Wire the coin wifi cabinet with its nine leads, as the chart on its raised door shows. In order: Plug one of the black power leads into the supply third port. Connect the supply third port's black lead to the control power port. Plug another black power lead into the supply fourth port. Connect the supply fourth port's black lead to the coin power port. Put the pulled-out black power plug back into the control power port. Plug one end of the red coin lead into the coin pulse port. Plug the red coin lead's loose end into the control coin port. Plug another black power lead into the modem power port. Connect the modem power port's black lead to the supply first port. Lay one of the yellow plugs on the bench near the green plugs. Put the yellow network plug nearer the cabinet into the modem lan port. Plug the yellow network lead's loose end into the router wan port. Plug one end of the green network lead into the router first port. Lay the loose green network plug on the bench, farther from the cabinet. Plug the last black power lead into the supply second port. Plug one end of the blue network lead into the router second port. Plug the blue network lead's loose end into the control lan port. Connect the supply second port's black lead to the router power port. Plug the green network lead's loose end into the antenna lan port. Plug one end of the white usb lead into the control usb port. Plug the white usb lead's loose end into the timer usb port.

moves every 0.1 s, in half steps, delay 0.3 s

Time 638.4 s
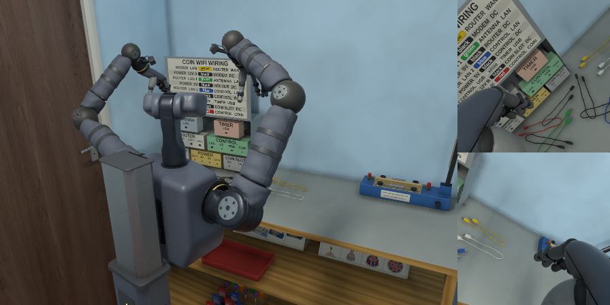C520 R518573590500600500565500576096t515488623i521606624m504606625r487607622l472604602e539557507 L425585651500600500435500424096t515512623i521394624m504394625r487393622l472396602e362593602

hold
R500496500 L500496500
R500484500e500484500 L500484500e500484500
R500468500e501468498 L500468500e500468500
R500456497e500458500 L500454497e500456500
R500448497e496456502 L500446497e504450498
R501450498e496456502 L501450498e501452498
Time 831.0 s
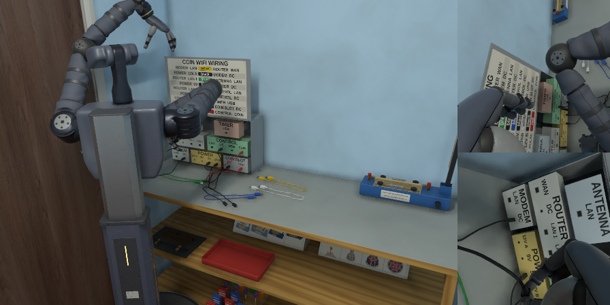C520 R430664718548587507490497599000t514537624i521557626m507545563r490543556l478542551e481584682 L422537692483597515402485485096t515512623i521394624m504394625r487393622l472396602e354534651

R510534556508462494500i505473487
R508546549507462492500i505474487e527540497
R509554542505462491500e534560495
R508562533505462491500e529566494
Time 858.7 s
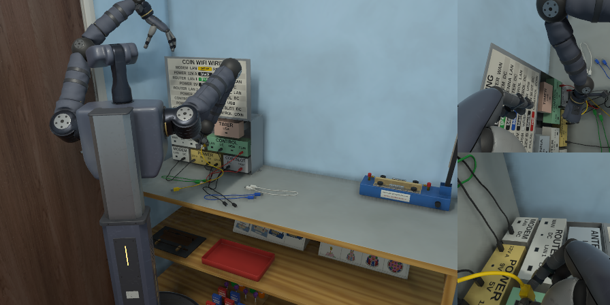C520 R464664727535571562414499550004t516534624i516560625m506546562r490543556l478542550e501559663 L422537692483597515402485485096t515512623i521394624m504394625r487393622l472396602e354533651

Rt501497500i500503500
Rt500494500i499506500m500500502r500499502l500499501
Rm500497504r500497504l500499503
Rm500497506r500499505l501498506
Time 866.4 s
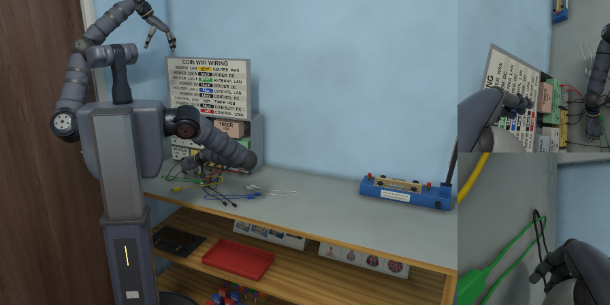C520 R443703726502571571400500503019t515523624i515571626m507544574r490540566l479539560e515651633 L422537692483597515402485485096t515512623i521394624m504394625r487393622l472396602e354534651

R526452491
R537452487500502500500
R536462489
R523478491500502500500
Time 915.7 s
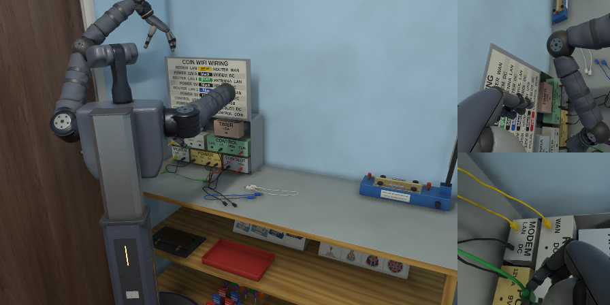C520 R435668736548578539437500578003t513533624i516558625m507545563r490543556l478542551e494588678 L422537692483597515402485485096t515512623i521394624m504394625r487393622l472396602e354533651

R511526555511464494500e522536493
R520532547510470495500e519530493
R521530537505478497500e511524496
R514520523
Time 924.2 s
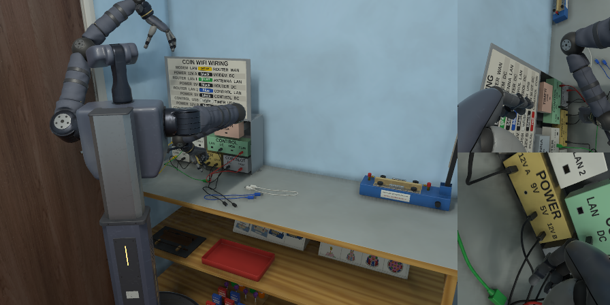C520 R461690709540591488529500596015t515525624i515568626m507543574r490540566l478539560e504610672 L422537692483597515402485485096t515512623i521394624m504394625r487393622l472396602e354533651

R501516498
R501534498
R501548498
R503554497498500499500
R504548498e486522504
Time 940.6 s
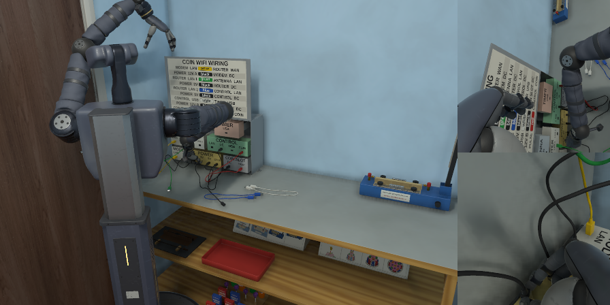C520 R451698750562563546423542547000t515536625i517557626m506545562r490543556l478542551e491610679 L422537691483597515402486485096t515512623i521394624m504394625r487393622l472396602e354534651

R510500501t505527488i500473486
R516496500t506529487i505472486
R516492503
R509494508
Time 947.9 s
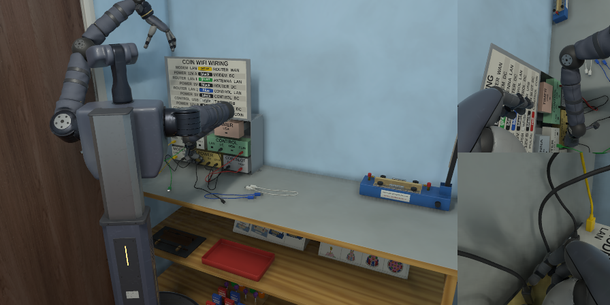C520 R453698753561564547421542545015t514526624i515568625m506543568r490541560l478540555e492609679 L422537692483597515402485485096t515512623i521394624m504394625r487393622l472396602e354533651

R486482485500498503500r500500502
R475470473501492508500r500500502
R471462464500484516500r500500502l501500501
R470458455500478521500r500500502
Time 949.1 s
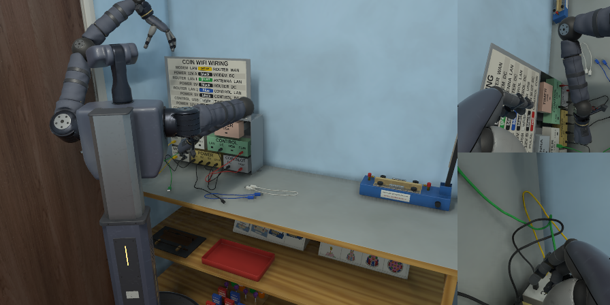C520 R442681729515577562402507516015t514526624i515568625m507543574r490540566l479539559e518603661 L422537692483597515402486485096t515512623i521394624m504394625r487393622l472396602e354534651

R533488447509494532500
R529496464506500524500
R521500476504506517500
R520500480504508514500
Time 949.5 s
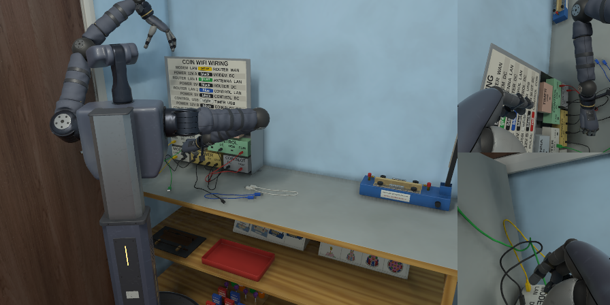C520 R446677716491573567402480509015t514526624i515568625m507543574r490540566l479539559e531611640 L423537692483597515402485485096t515512623i521394624m504394625r487393622l472396602e354534651

R523498480502508513500
R523498480504508514500
R523498483505508512500
R523502483504508511500
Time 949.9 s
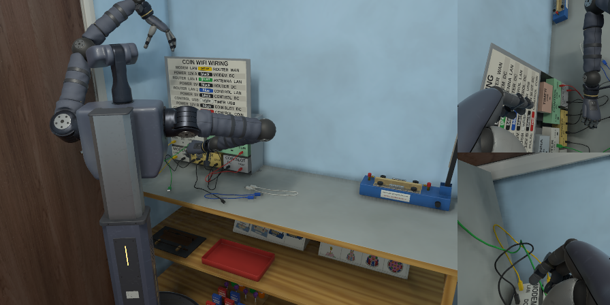C520 R451677712486571569406469512015t514526624i515568625m507543574r490540566l479539559e535619627 L422537692483597515402485485096t515512623i521394624m504394625r487393622l472396602e354534651

R523500486505508512500
R523502486504508514500
R526502483504510514500
R532500478504516514500
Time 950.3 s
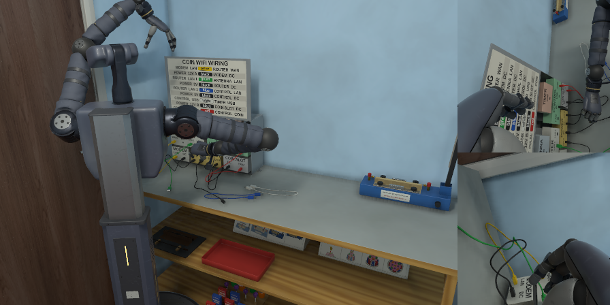C520 R455676708483567573410460516015t514526624i515568625m507543574r490540566l479539559e535625615 L422537692483597515402485485096t515512623i521394624m504394625r487393622l472396602e354533651

R538500475502520513500
R543500471502526513500
R552500468501532511500
R558502463498538511500
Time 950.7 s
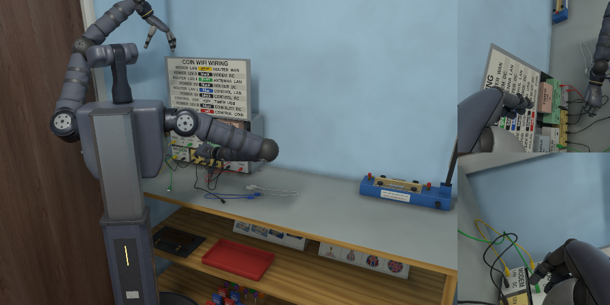C520 R462676704484564576417450524015t514526624i515568625m507543574r490540566l479539559e533632601 L423537692483597515402485485096t515512623i521394624m504394625r487393622l472396602e354534651

R558500463499538513500
R557500462498538509500
R556500464493538502500
R557500465490538496500
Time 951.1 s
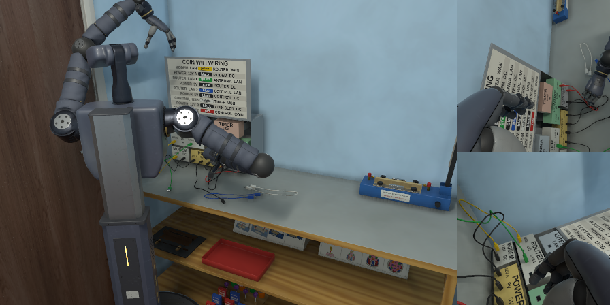C520 R474676696497563578431443544015t514526624i515568625m507543574r490540566l479539559e525640579 L422537692483597515402485485096t515512623i521394624m504394625r487393622l472396602e354534651

R556500466487538494500
R554498465485538493500
R554498465487538494500e439526455
R556498466485538493500e441526464
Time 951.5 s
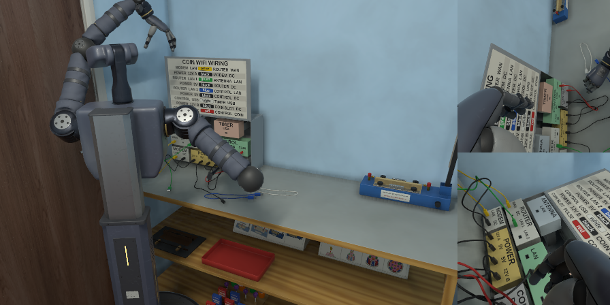C520 R488677688519568571445447565015t514526624i515568625m507543574r490540566l479539559e513644563 L422537692483597515402485485096t515512623i521394624m504394625r487393622l472396602e354534651

R556500466482536493500e452522476
R554500468482534490500e466516487
R554504468479530487500e481512494
R554506468478528486500
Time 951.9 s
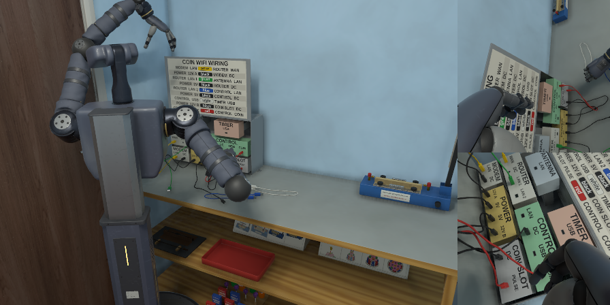C520 R501676680540574555463458583015t514526624i515568625m507543574r490540566l479539559e502648555 L422537692483597515402485485096t515512623i521394624m504394625r487393622l472396602e354533651

R554510465475528486500
R551518465475528486500
R544530467475528486500
R538540472476528485500
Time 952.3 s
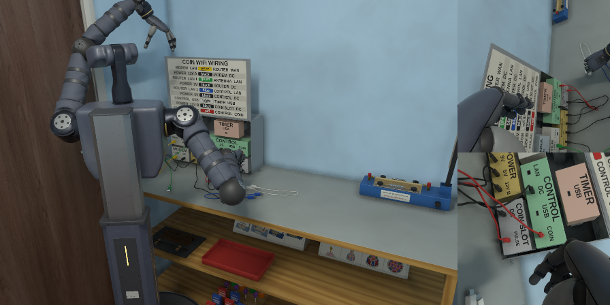C520 R513678672556576532480475595015t514526624i515568625m507543574r490540566l479539559e499650555 L422537692483597515402485485096t515512623i521394624m504394625r487393622l472396602e354534651

R529548482478526486500
R518546492481522489500
R507532498488514492500
R502516501493508496500
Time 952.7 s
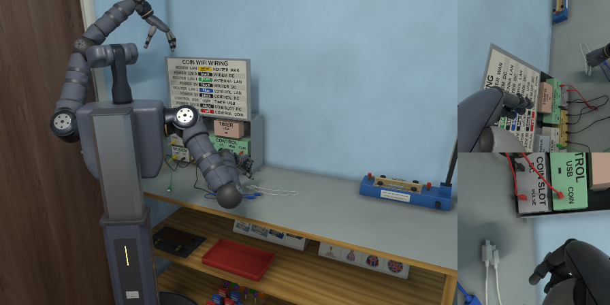C520 R522686665568573506498494600015t514526624i515568625m507543574r490540566l479539559e495657559 L422537692483597515402485485096t515512623i521394624m504394625r487393622l472396602e354534651

R500508500
hold
hold
hold
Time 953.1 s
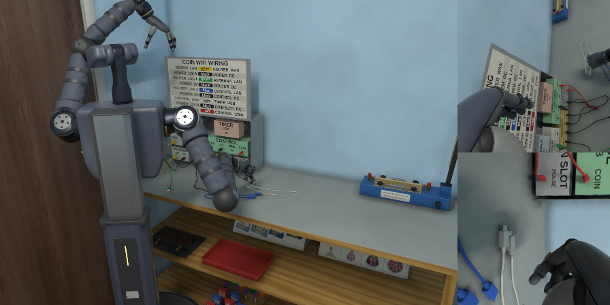C520 R523691665571571496505500600015t514526624i515568625m507543574r490540566l479539559e493661563 L422537692483597515402485485096t515512623i521394624m504394625r487393622l472396602e354534651

R500506500
R503516500500498500500
R504532498
R505548497500496500500
R505552497
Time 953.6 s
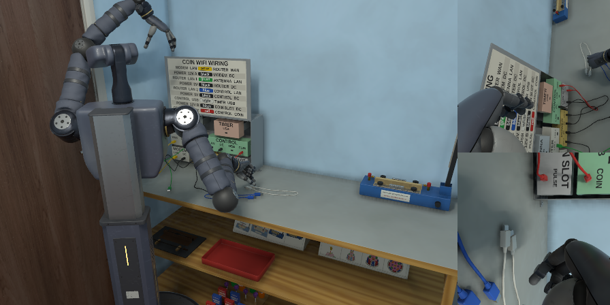C520 R524692665571571497505500600015t514526624i515568625m507543574r490540566l479539559e493661563 L422537692483597515402485485096t515512623i521394624m504394625r487393622l472396602e354534651

R507546498500496500500
R506534500
R503524500
R500514500
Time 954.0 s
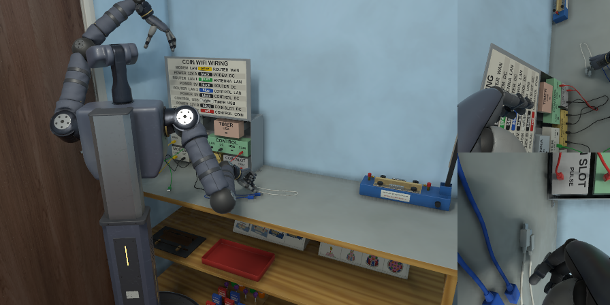C520 R525702664571571498502500600015t514526624i515568625m507543574r490540566l479539559e490662561 L422537692483597515402485485096t515512623i521394624m504394625r487393622l472396602e354534651

R500508500
hold
Rt502499500
hold
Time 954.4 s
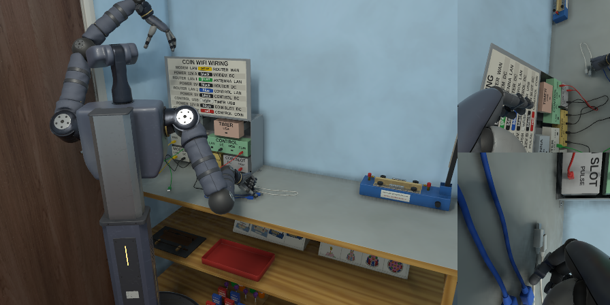C520 R525706664571571498502500600014t514526624i515568625m507543574r490540566l479539559e489662562 L422537692483597515402485485096t515512623i521394624m504394625r487393622l472396602e354534651

hold
hold
R500500500502498501500t501504500i500496500
Rt500504500
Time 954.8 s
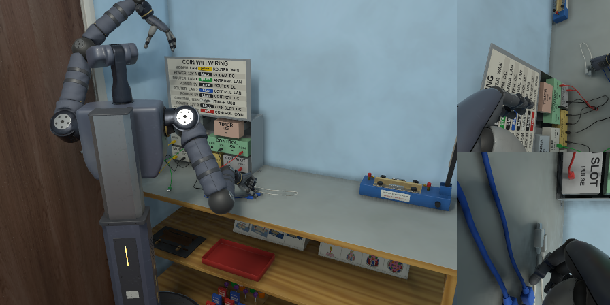C520 R525706664571571498502500600015t515526624i515568625m507543574r490540566l479539559e489662562 L422537692483597515402485485096t515512623i521394624m504394625r487393622l472396602e354534651

Rt500504500i500496500
Rt500504500i500496500
R498500499i500496500
Rt500503500i500496500
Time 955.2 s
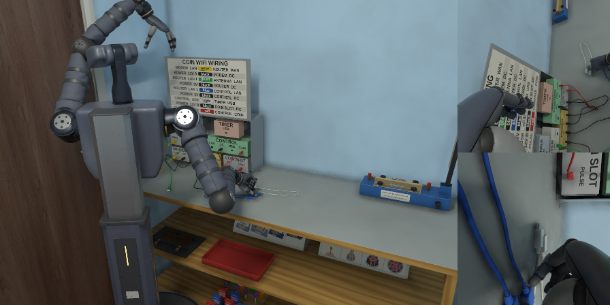C520 R525706664570571499501500600010t515530624i515565625m507543574r490540566l479539559e490662561 L422537692483597515402485485096t515512623i521394624m504394625r487393622l472396602e354534651

R500500500t500504500i500496500
R500498500t500502500i500501500
R500492500t501509497i501491497m500500499r500500499l500500499
R500480500500498500500t502518493i503481492m500500497r500500497l500500497e520488499
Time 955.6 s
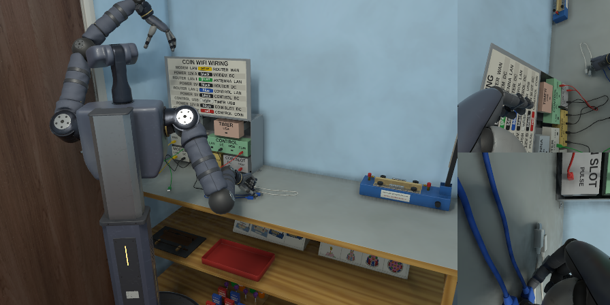C520 R525706664570571500501500600005t515532624i515561626m507543574r490540566l479539559e489662561 L422537692483597515402485485096t515512623i521394624m504394625r487393622l472396602e354534651

R499454502500496503500t502514495i503484494
R495432506499492504500t501510497i502488496m500500497r500500497
R479416521499486510500i502489497m500500497r500500497l501501498
R460410534498480514500m500500497l501501498
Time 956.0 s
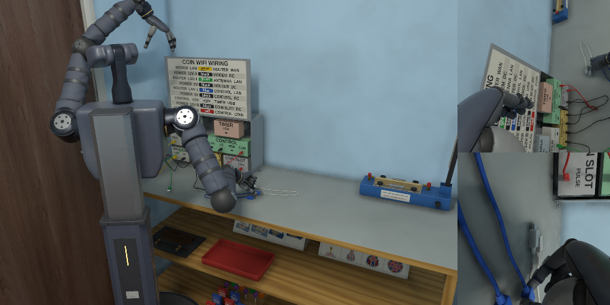C520 R525701664570572501499500600002t515534624i516560625m507544572r490540563l479539557e493659560 L422537692483597515402485485096t515512623i521394624m504394625r487393622l472396602e354534651

R445414548497476513500t501512496i502487496m500500497r500500497l501501498
R437424557499474510500m500500497l500500498
R432436560501472508500t501515495i502485494m500500497r500501497l500500498
R429444563501472508500t501511497i501489496m500500497l500500498
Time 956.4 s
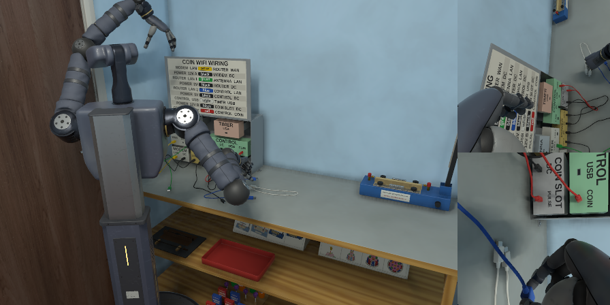C520 R517683671563577509486500599003t515534624i516560625m507544568r490540560l479540555e507653566 L422537692483597515402485485096t515512623i521394624m504394625r487393622l472396602e354534651

R425452568500474506500i502489496m500500497l500501498
R421462569502472504500t502514495i503487495m500501498r499501499
R420474571502472504500t502517494i503484494m500501498
R419484572503472503500t503520493i503482493r500501499
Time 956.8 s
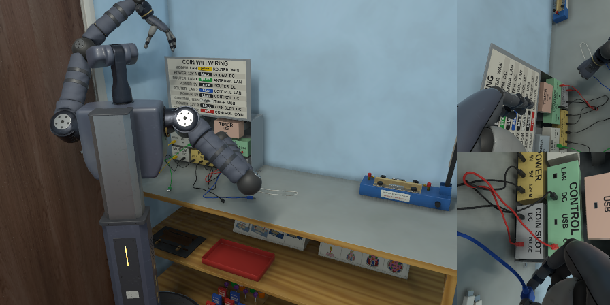C520 R502671685556580521466499594003t515534624i516560625m507544564r490541557l479541552e517652584 L422537692483597515402485485096t515512623i521394624m504394625r487393622l472396602e354534651

R416492575503472500500t503522492i503479491r500502499
R416498575503472500500t503524490i503476489
R416500575506472500500t503525489i502475488
R415500577507470498500t505524489
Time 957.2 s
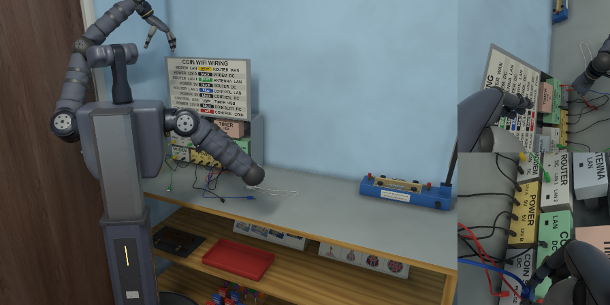C520 R484667701550580533448498585003t515535624i518559625m507545562r490542556l478541551e519654606 L423537692483597515402485485096t515512623i521394624m504394625r487393622l472396602e354534651

R413502576505470497500i501475488
R413502576505472497500t508523490
R416504575507474495500
R420506579507472492500
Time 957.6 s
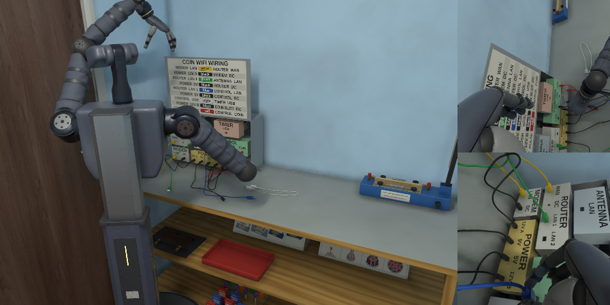C520 R466667718544578545431497573002t512536623i518559625m507545562r490543556l478541551e511659625 L422537692483597515402485485096t515512623i521394624m504394625r487393622l472396602e354534651

R432514584507472492500
R449522586507476492500
R477530573507480495500
R501530557505486497500
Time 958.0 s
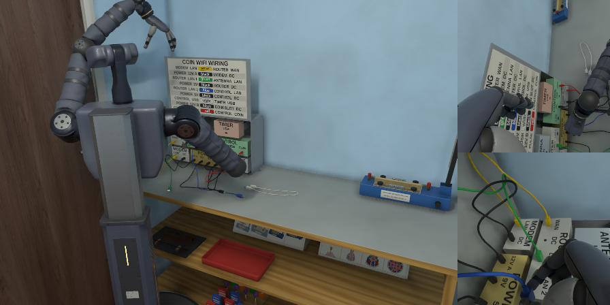C520 R450668735538574556418499558003t516534623i516559625m507545562r490543556l478541551e501660640 L422537692483597515402485485096t515512623i521394624m504394625r487393622l472396602e354534651

R510524535
R508516518
R503506505502498501500t502522491i504479491
Rt501514495i502487495l500501499
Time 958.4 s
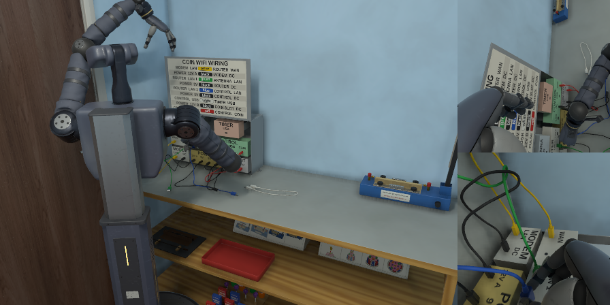C520 R448674747535571561413501549003t517534623i516559625m507545562r490543556l478541551e498658646 L423537692483597515402485485096t515512623i521394624m504394625r487393622l472396602e354534651

R500500500t501510497i502490497
hold
hold
hold
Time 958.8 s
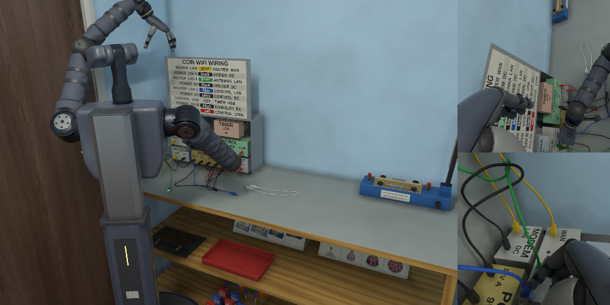C520 R448674748534571562413500549003t516534624i516560625m507545562r490543556l478542551e498658646 L422537692483597515402485485096t515512623i521394624m504394625r487393622l472396602e354534651

hold
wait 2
R504502511
R507504519500502500500
R506502518
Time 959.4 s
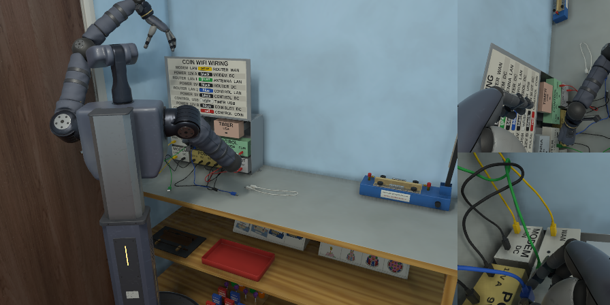C520 R449675748534571562413500549004t516534624i516560625m507545562r490543556l478542550e498658646 L422537692483597515402485485096t515512623i521394624m504394625r487393622l472396602e354534651

hold
R497498503
R496498505
R500502503
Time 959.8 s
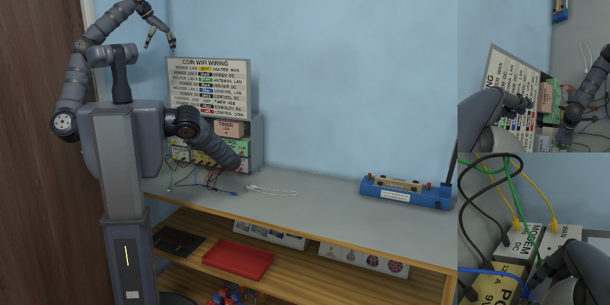C520 R450675751535571561413500549004t517534624i516560625m507545562r490543556l478542550e497657648 L422537692483597515402485485096t515512623i521394624m504394625r487393622l472396602e354534651

R506504500
R510502498t499514496i502487495
R511498496t499516495i502484494
R507496501t500519493i503481492
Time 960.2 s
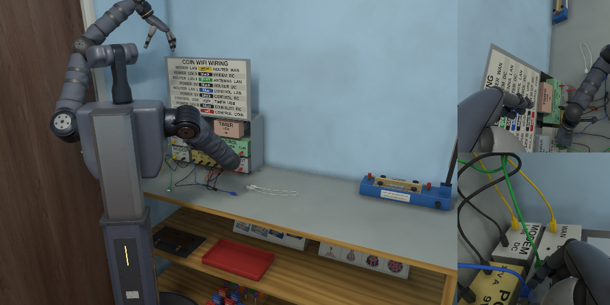C520 R449675752535571562413500549004t517534624i516560625m507545562r490543556l478542550e497657648 L422537692483597515402485485096t515512623i521394624m504394625r487393622l472396602e354534651

R502496504t502522492i503479491
R502498507t503524490i504477489
R505502507t503526489i504476489
hold
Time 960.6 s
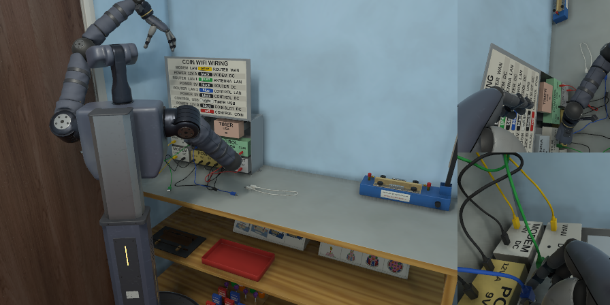C520 R450675751535571562413500549003t516534624i517559625m507545562r490543556l478542550e498657647 L422537692483597515402485485096t515512623i521394624m504394625r487393622l472396602e354534651

hold
hold
hold
R509502511t502529487i504472486
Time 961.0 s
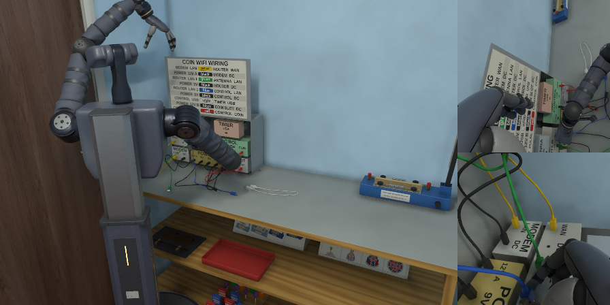C520 R451675752535571562413500549003t516534624i517559625m507545562r490543556l478542550e498657648 L422537692483597515402486485096t515512623i521394624m504394625r487393622l472396602e354534651

R514502515t503532485i505470484
R518502516t503532484
R520500517i505469484
R518500519
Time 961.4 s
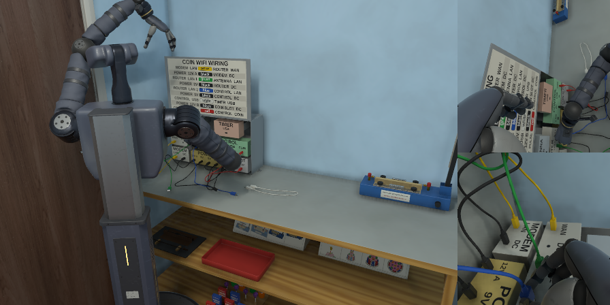C520 R451675752534571562413500549002t516534624i517559625m507545562r490543556l478542550e498656648 L422537692483597515402486485096t515512623i521394624m504394625r487393622l472396602e354534651

R517502520
R515504516
R518504513
R518504516
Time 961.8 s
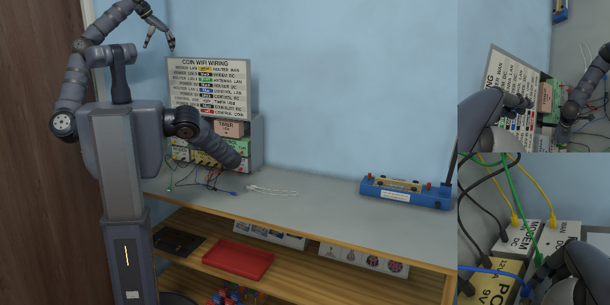C520 R452675754534571562413500549002t517535623i517559625m507545562r490543556l478542550e499656649 L422537691483597515402486485096t515512623i521394624m504394625r487393622l472396602e354534651

R515504516
R508502509
R502502501
R502502501
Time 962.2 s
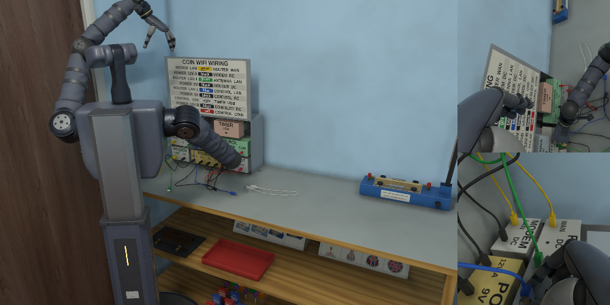C520 R452675754534571562413499548002t517535623i517559625m507545562r490543556l478542550e499655649 L422536691483597515402486485096t515512623i521394624m504394625r487393622l472396602e354534651

hold
hold
Rt503524490i504475489
Rt501509497i501491497
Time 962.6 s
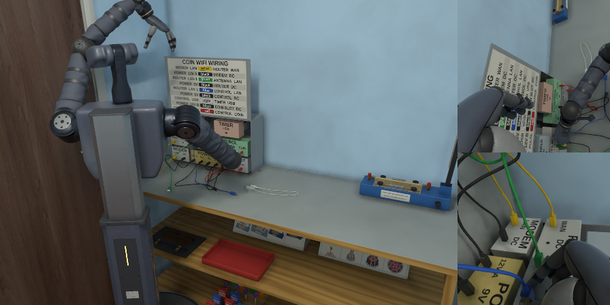C520 R452675754534571562413500549002t516535623i517559625m507545562r490543556l478542550e498656649 L422537692483597515402485485096t515512623i521394624m504394625r487393622l472396602e354534651

Rt500499500i500501500
Rt500498500i500502500
Rt500497500i500503500
Rt500496500i500503500
Rt500494500i500506500m500499505r500498503l500498503
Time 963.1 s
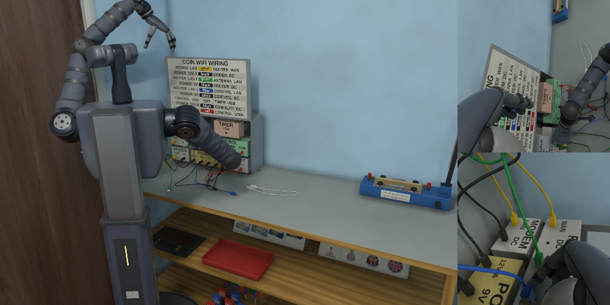C520 R452675754535571562413500549005t516533623i516561625m507545562r490543556l478542550e498656649 L422537692483597515402485485096t515512623i521394624m504394625r487393622l472396602e354534651

Rt499495501i499505500m500499506r500497504l500499503
Ri499502500m499500507r500499505l500499504
Ri499500500m499500506r500499503l500499502
R498500499m500500502l501497504
